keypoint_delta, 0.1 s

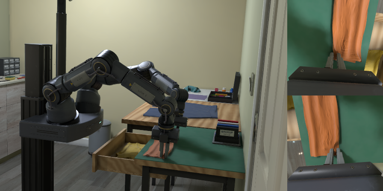R 110 490 1429, -1 98 18, 97 5 -25, 10. L 168 489 1649, -10 98 -15, -97 -6 24, 11. Base. Camera 1305, 1 16 99, 100 -5 0

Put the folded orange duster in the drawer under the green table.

R500502500502500499494500501 L499504500502499499493499501 B500500500
